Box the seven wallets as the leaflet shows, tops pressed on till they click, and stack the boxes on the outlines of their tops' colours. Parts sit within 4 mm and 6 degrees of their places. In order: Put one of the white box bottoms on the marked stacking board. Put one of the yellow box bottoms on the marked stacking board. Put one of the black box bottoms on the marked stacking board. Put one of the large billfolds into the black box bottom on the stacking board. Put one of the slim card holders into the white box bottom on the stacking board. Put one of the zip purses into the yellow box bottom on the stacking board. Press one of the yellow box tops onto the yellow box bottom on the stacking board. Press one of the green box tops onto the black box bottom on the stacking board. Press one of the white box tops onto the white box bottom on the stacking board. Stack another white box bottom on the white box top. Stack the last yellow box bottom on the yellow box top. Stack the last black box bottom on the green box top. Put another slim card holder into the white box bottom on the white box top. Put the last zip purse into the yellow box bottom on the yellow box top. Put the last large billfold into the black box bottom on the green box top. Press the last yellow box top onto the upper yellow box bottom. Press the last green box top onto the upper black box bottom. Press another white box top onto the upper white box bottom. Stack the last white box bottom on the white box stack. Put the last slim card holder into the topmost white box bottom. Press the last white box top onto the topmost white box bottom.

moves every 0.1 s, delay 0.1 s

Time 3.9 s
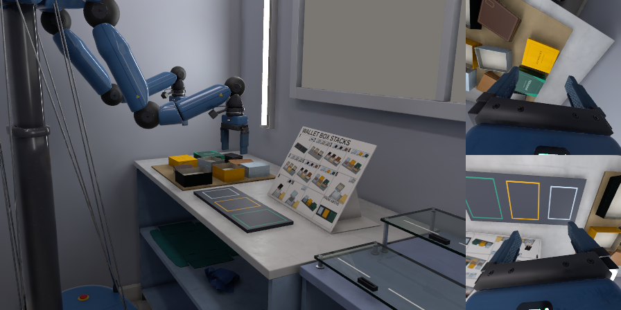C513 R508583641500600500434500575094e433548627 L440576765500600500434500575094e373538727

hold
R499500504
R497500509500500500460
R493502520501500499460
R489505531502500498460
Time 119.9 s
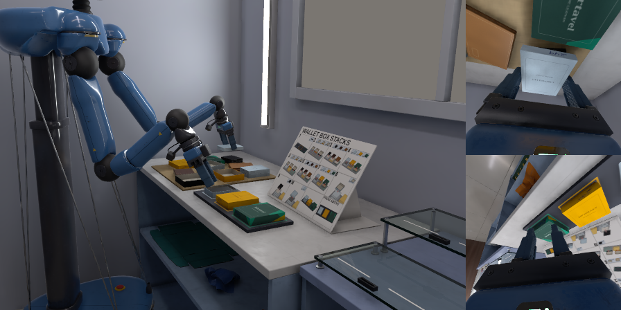C513 R490600593548588492516500599033e399593617 L501607787527595514454500589082e417582749

B495513500
hold
hold
hold
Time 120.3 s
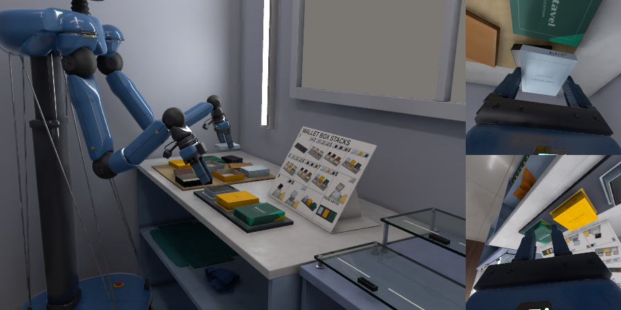C513 R487600599548588492516500599033e396593623 L498607793528595514454500589082e414582755

hold
hold
hold
hold
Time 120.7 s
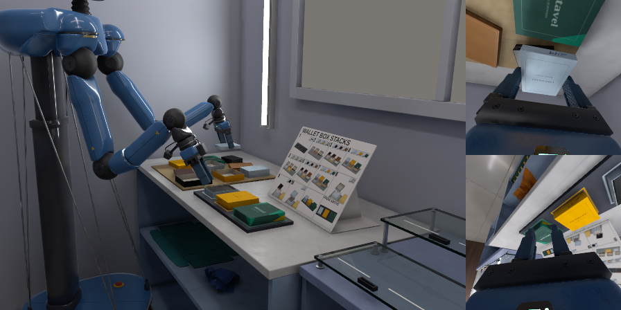C513 R487600598548588492516500599033e396593623 L498607792527595515454500589082e414582755

hold
hold
hold
L499497494
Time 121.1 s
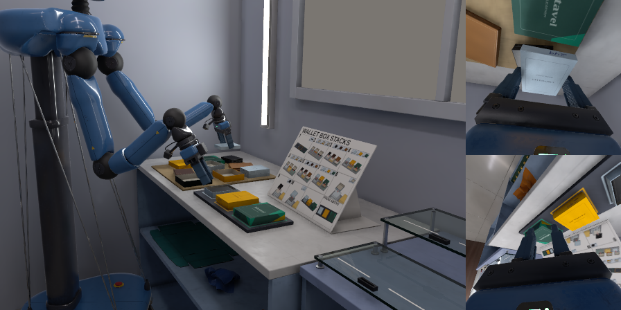C513 R487600599548588492516500599033e396593623 L498607792527595515454500589082e414582755

L499496487
L499497474
L499498461500500501500
L499498452501500502500
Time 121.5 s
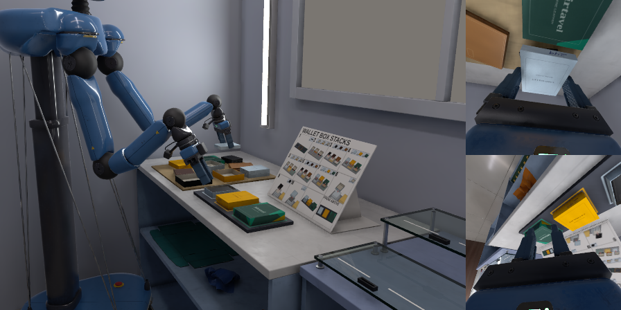C513 R487600599548588492516500599033e396593623 L498606786527595515454500589082e413583753

L498500447
L498501446500500501500
L498501447500500501500
L498501447501500502500
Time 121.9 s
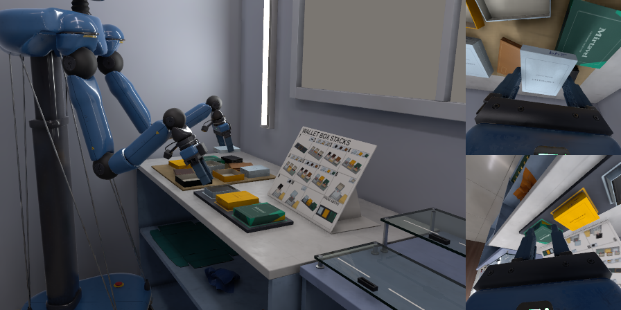C513 R487600599548588492516500599033e396593623 L498606764525595516454498589082e412585743

L498501447501500502500
L498501446500501502500
L498501447500501502500
L498501447500500502500
